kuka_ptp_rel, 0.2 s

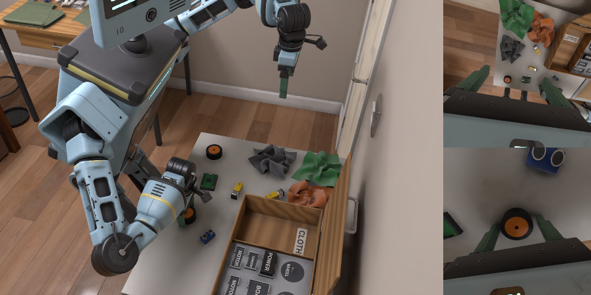R joints 64 49 -76 138 51 -96 83, 278 -180 18, 0 0 -100, 0 -100 0, 78. L joints 147 21 -105 80 -60 94 -125, 522 110 385, 0 0 -100, 0 -100 0, 110. Torso joints 436. Base. Camera 643 -932 1096, -22 69 -69, 96 29 -2

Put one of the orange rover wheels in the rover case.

R: GRIP(37.8)
